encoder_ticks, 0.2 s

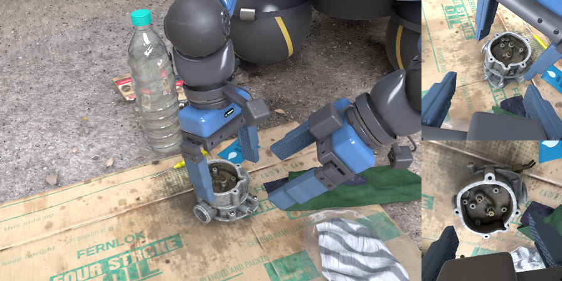R joints -13 33 45 7 -75 117, 609 -64 81, 4 13 -99, -96 27 0, 94. L joints -5 23 52 52 -63 -88, 602 16 99, 24 -73 -65, -95 -31 0, 89. Torso joints 20. Camera 1003 143 491, -68 -40 -62, -44 89 -9
1898,2429,2558,2131,1200,3379,94,1995,2305,2638,2644,1335,1050,89,20

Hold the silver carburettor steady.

1899,2415,2612,2131,1160,3460,94,1995,2305,2638,2644,1335,1050,89,20
